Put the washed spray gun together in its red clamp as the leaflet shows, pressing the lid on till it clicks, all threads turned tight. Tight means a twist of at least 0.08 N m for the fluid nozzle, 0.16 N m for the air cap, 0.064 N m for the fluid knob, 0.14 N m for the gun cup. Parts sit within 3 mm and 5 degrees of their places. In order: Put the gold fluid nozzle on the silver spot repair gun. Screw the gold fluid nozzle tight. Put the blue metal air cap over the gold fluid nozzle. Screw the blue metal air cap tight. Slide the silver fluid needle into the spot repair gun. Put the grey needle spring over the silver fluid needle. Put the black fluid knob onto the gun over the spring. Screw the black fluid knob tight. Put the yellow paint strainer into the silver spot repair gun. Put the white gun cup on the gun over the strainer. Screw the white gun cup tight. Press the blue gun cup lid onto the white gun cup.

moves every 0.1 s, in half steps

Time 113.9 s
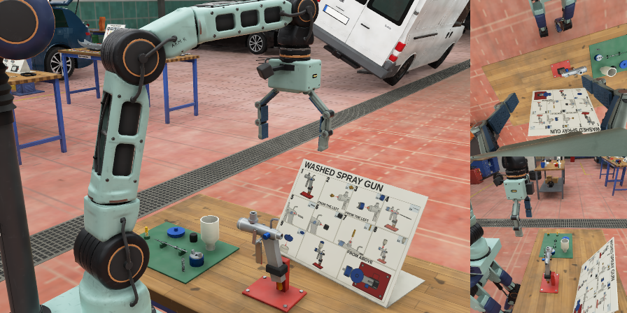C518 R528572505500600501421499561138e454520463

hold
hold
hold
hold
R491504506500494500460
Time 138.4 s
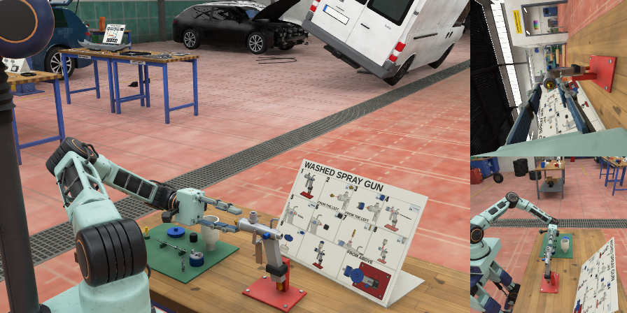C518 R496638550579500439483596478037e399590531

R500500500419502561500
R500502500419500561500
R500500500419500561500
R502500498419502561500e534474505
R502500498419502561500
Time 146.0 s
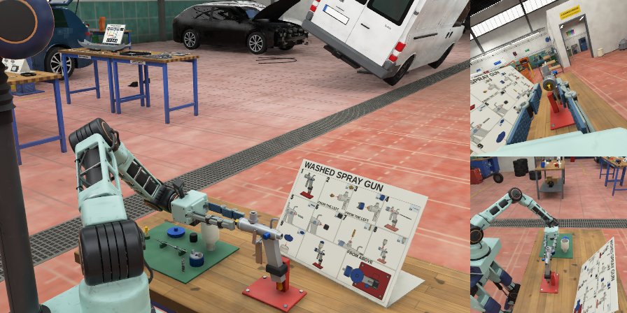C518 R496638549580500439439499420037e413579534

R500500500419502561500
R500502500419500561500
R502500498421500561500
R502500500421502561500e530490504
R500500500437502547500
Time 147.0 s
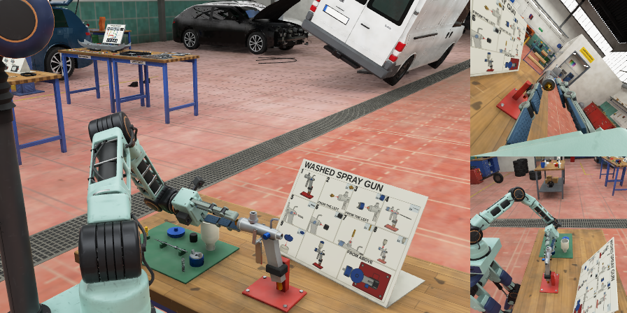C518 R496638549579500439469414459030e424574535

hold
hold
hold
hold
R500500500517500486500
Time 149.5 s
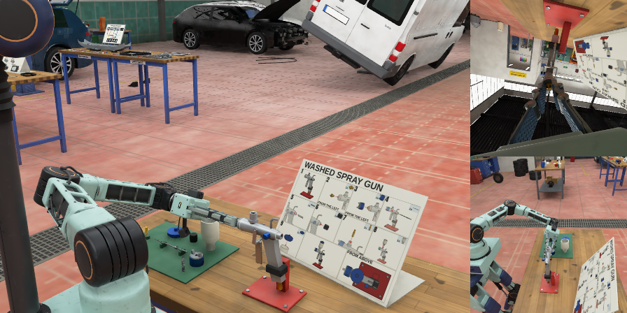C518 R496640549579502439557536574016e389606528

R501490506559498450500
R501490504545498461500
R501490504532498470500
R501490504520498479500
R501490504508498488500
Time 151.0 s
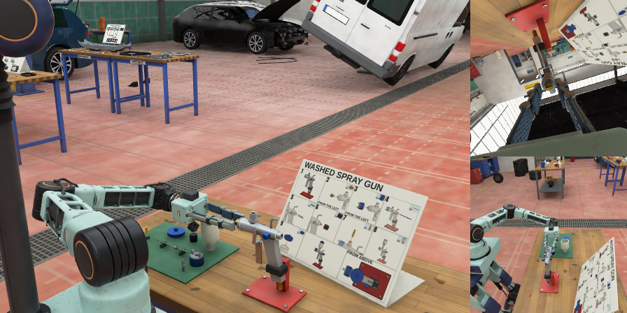C518 R496640549579502439561494579034e387614526

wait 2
R495496505500500498500
R489490513499498496500
R480492521496498499500
R471494525491500506500
R467496528480500521500
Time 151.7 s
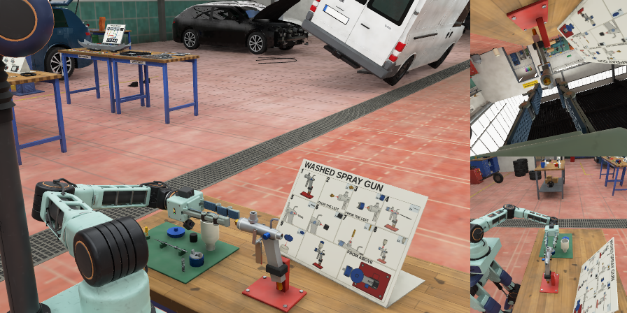C518 R492638553579500439561497579034e387614526

R467494528467500536500
R470490523452498552500
R476488520439496565500
R479488517432492572500
R481488516429488575500
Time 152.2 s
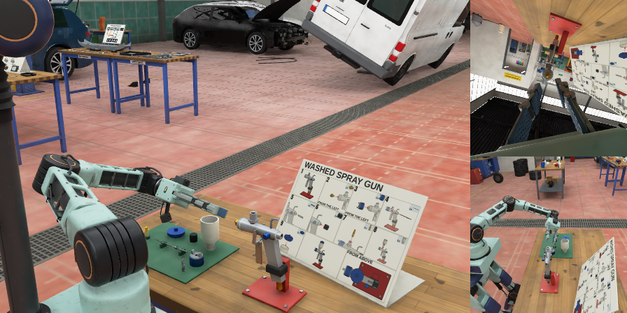C518 R484635559579512440542561567034e391596528

R483488514429486575500
R481488515427482576500e533430501
R483488514429478575500e532434497
R481488515429474577500e536436496
R481488515431472577500
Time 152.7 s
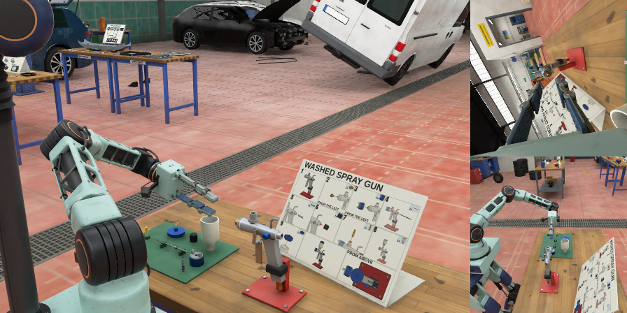C518 R479632563576529442473596511034e399577527

R481490515435468576524
R485496514443464574500
R486502511451462576500
R490508508462458578500
R491514506473454580500
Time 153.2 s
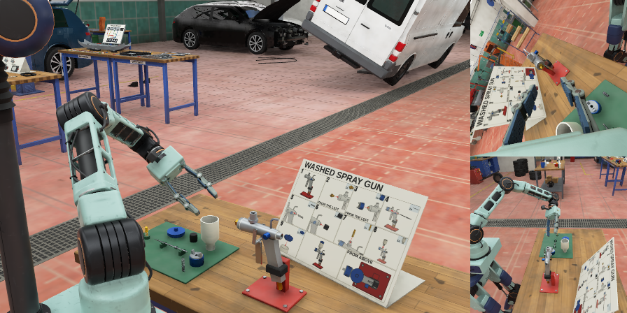C518 R475631566567554449426547451058e413559523

R491518504483452580500
R491522504491448578500
R491522504496442575500
R491520504501438569500e565436442
R491520506507434566500
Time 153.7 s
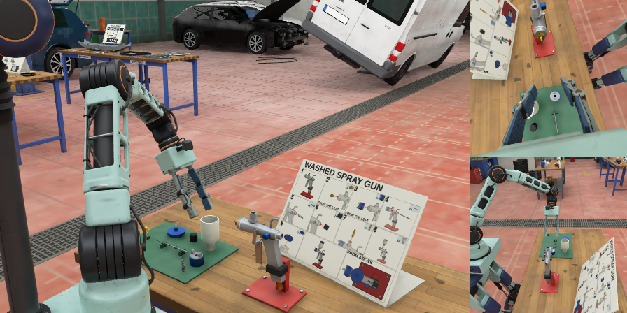C518 R472637568538588472450494414058e431539510

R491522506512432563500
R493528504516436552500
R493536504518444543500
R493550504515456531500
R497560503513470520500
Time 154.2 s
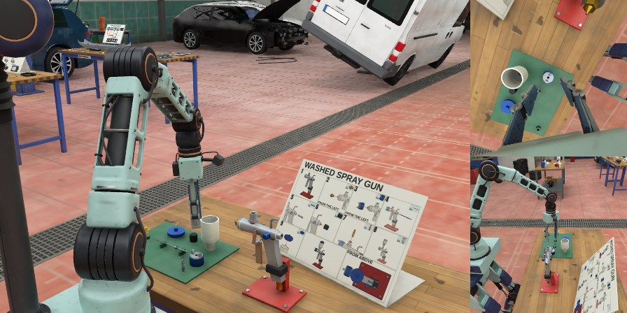C518 R470645569504600496506496400058e447531500

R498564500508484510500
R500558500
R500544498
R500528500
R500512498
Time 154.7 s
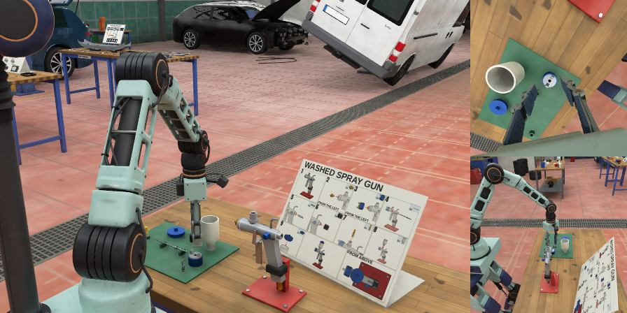C518 R469659569500600500513500401058e450534504

hold
hold
hold
R488500501500476500500e494500501
R472500502498448500500
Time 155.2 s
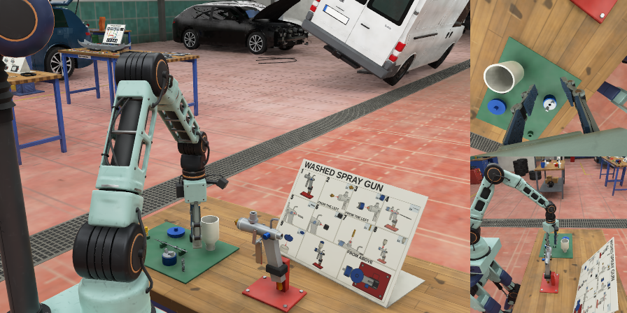C518 R468659569500600500520500402058e450534504

R454502504498422500500
R446504506500404500500
R448508505500408500500
R456514504500422502500
R474528502500454502500
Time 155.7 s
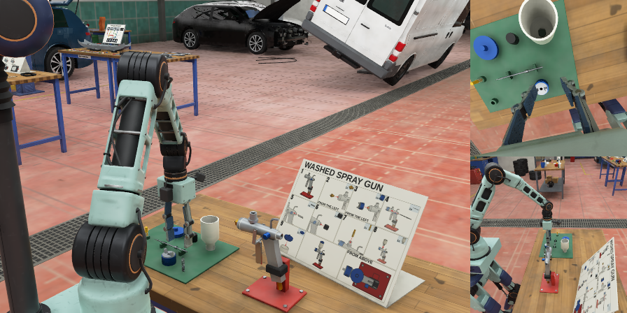C518 R456661570500600500583500444058e451535505

R492540500500482500500e498514521
R498544498e497518525
R498544500e501518522
R505544497e503520522
R511550493e501520522
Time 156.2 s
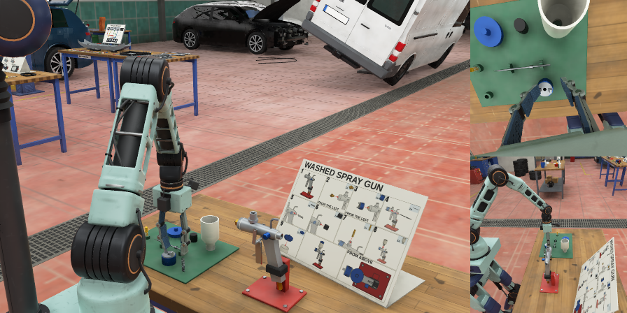C518 R453668571498600502588503452058e452538509

R514546491e497518521
R503520497e492508512
Re495502503
hold
R500502498
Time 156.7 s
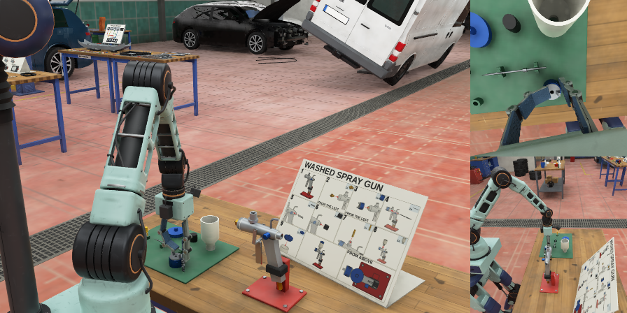C518 R455673570500600500587500451050e451540511

R500486500
R500468500
R500448500500498502500
R502440498500494500500
R501460494500490500500
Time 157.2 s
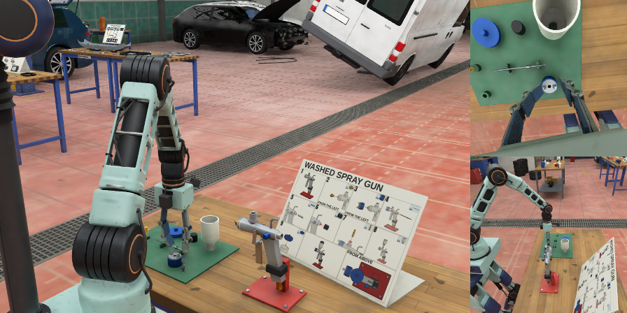C518 R455663570500600500588500453055e451535505

hold
hold
R497508497500494500500
R494516493500488500500
R494526493500488500500
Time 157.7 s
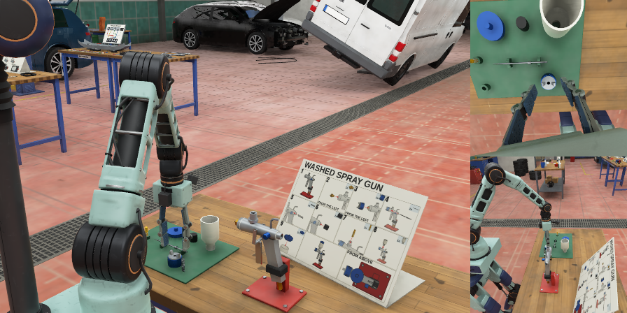C518 R454663568500600500592500460058e452535504

R495534497500492500500
R498538498
R500538500
R500530500
R500518500
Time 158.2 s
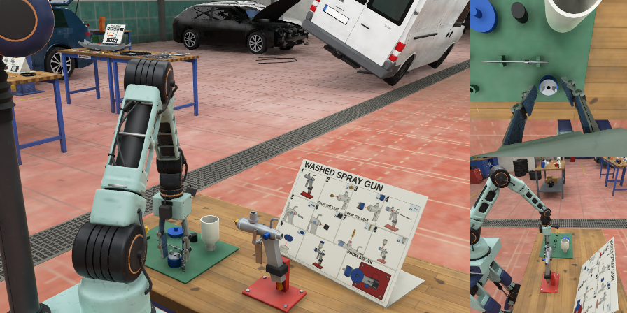C518 R453673568500600500593500463058e453539509

R500508498
hold
hold
hold
R500500500500500500460
R500500500500500500460
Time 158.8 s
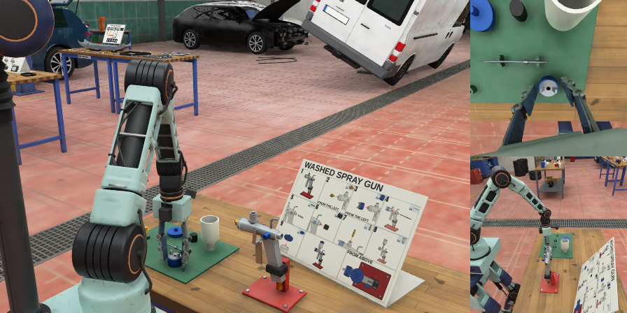C518 R453674568500600500593500463057e453539510

R500500500500500500460
R500500500500500500460
R500500500500500500490
R500500500500500500490
R500498500500500500490
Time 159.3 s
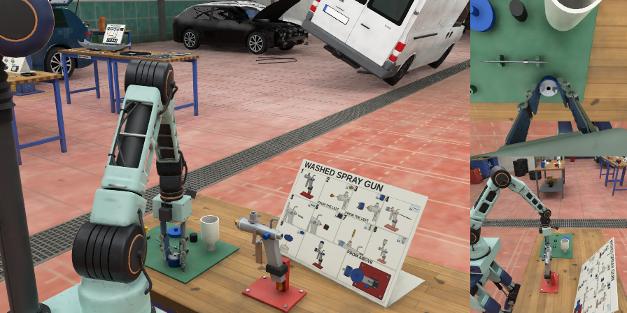C518 R453674568500600500593500463040e453539510

R500492502
R500480502
R500464500500498500500
R500444500
R500424500500498500500
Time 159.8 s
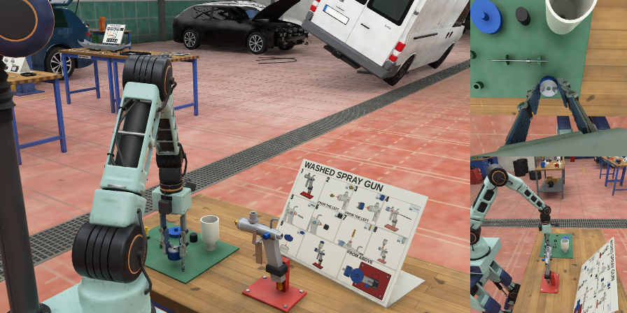C518 R453666568500600500593500464040e452536505

R502412500497496497500
R506412499492496492500
R510428498484496483500
R516446497478498474500
R519464494472498465500e459520538
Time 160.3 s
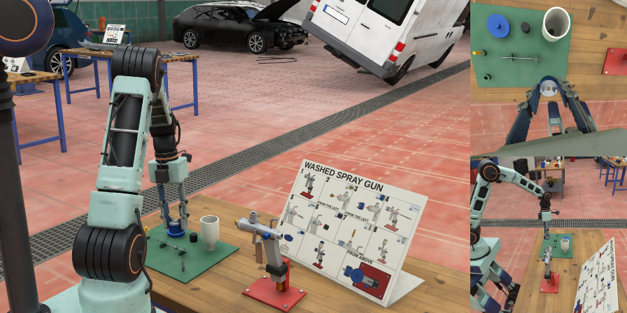C518 R456645567512599491594486468040e448531499

R525478492466498458500
R525486492465498454500
R529488492465498453500
R529486492462498451500
R527488492462498451500
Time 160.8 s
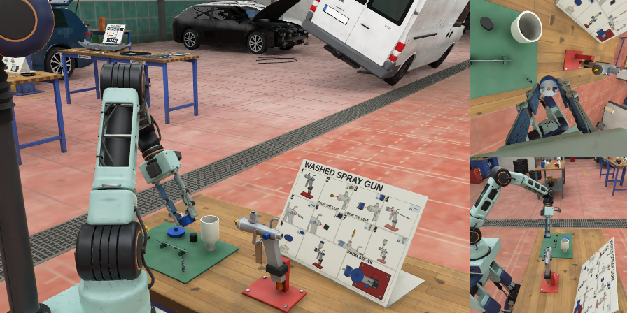C518 R463640565548579463579442480040e437543515

R527488492462498451500
R526486490463498453500
R526486490463500453500
R525486492463500453500
R527488492466498456500
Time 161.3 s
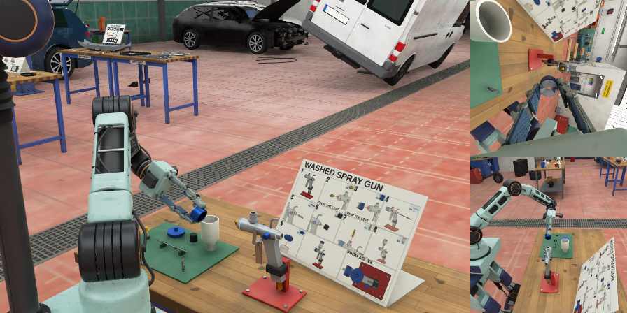C518 R470636563574535443547412506040e426564530

R530490487467498460500
R536496480472498467500e482554522
R545502472480498474500e480534511
R548506469488500484500e486516503
R544510470e500500500
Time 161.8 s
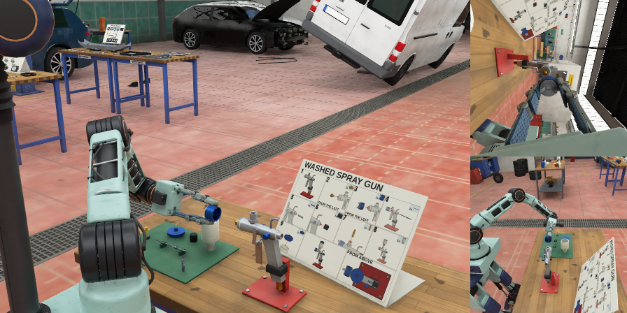C518 R480635557579501439521406527040e422576535

R537512473498500498500
R524508480
R512504491
R505502497
hold
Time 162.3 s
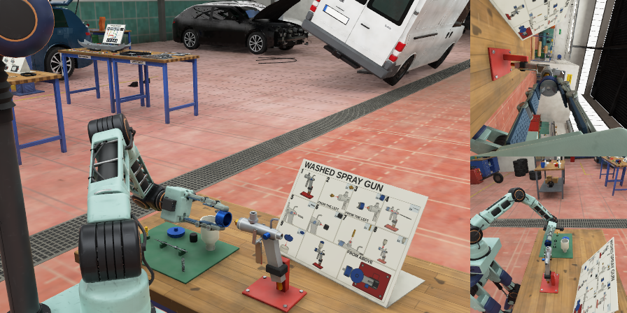C518 R486637553579499439521406528040e423575535

hold
hold
R508502498
R518502496
R529504493
R531506493
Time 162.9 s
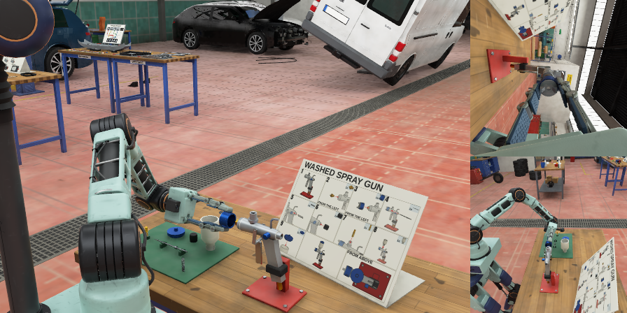C518 R490638552579500439521406528040e425575536

R525504492
R517502494
hold
R502500500
hold
hold
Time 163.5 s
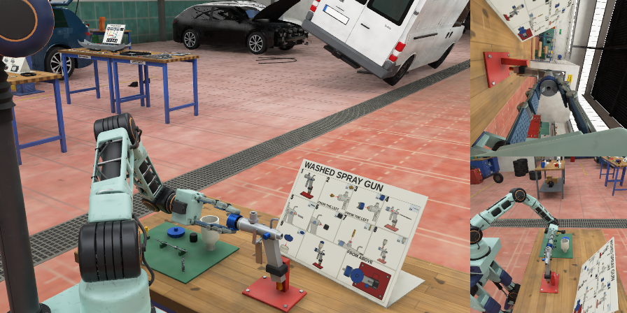C518 R494639551579500439521406528040e427575536

hold
R502498498
R503498497
R507500494
R507500494
R507500494
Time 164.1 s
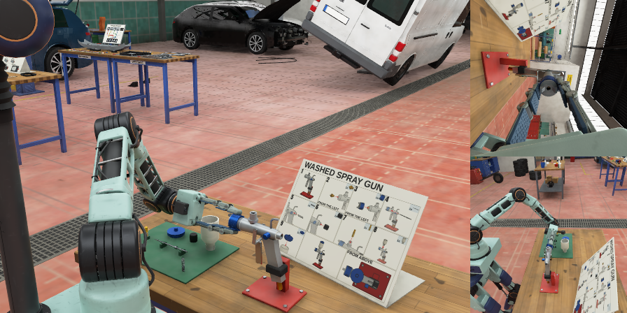C518 R495638550579500439521406528040e427574536

R507500494
R509500494
R507500494
R500500500
hold
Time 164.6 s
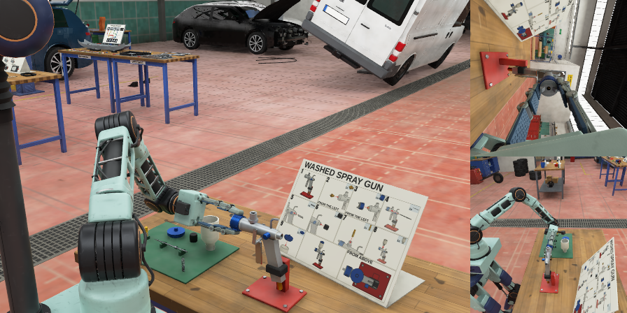C518 R496638549579500439521406527040e427574535

hold
hold
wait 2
R500500500535500474500
R500500500568498448500
R500500500581498439500
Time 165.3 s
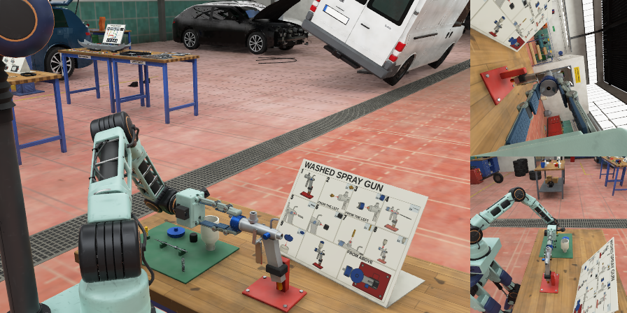C518 R496639549579500439496400495040e425574535

R500498500582498437500
R500498500581498439500e463514498
R500498500581498439500
R500498500582498437500
R500498500582498437500
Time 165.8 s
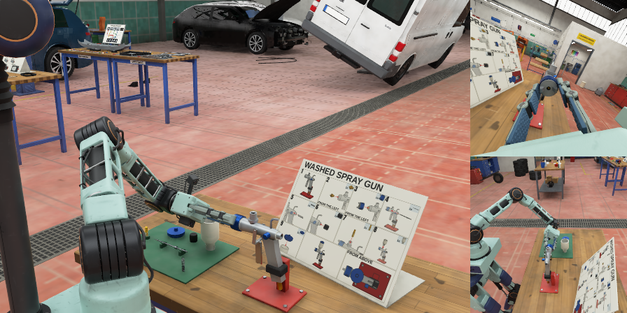C518 R496639549579500439448448433040e416578534

R500496500580498437500e460520495
R500496500582498437500
R500496500582498437500
R500496500582498435500
R500496500580498435500e457534491
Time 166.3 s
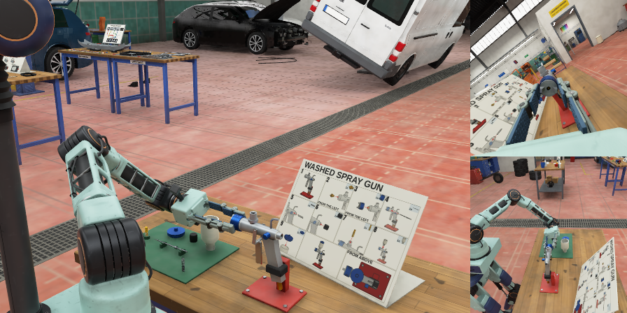C518 R496639549579501438443541428040e406584533

R500496500580498435500
R500494500582498435500
R498494502580498435500
R498494502580498435500e461546488
R498494502580498435500
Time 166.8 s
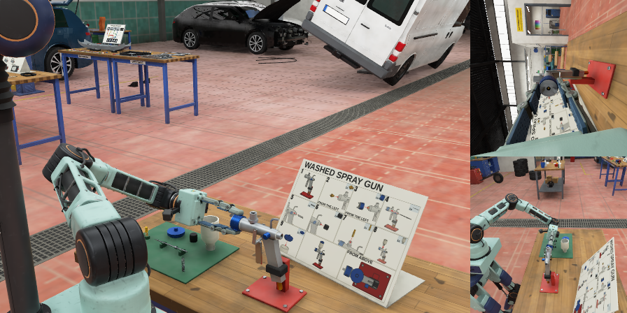C518 R496639549579501439488598487040e396594531

R498494502580498435500
R498494502578498436500
R498494502579498433500
R498494502580498435500e473562488
R498494502580498435500
